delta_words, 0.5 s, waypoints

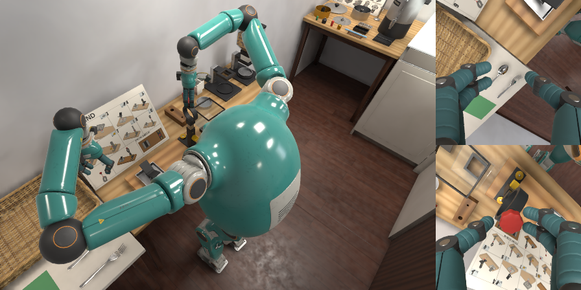R -82 740 810, -1 100 -1, -2 -1 -100, 38, tips 0 -28 146, 12 27 146, -12 27 146. L -365 756 480, 0 100 1, 100 0 -9, 44, tips 0 31 146, 12 -30 147, -12 -30 147. Base. Camera 1059, 3 79 62, 100 -4 0

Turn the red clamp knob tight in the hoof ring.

R left 2 near 2 tipaway 1 ccw 66t500499500i500500500m500501500 L right 0 close 1t500500500i500500500m500500500 B500500500
